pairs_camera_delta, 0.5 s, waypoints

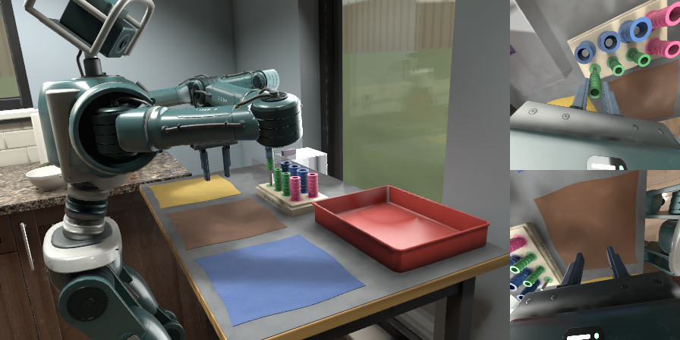R -95 10 1018, 7 96 27, -92 17 -36, 42. L 45 -50 1187, 8 96 27, -20 28 -94, 22. Base. Camera 406, -6 -96 -27

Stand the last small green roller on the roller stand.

R: position x=+0 y=+0 z=+0 | L: position x=+0 y=+14 z=+4 grip=-3 | base forward=+0 left=+0 turn_left=+0.0
